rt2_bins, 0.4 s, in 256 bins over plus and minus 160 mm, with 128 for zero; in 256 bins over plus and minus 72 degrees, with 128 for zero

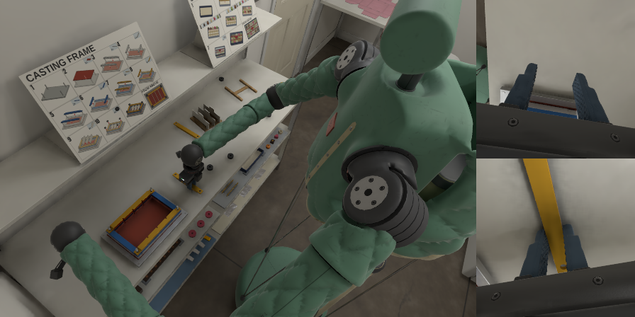R 577 -146 836, 0 0 -100, -43 -90 0, 20. L 815 301 936, 0 0 -100, 90 -43 0, 46. Base. Camera 389 625 2027, 1 -63 -78, -98 -15 12

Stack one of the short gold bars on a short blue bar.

0 129 129 134 128 128 128 255 128 128 128 128 128 128 149 128 128 128
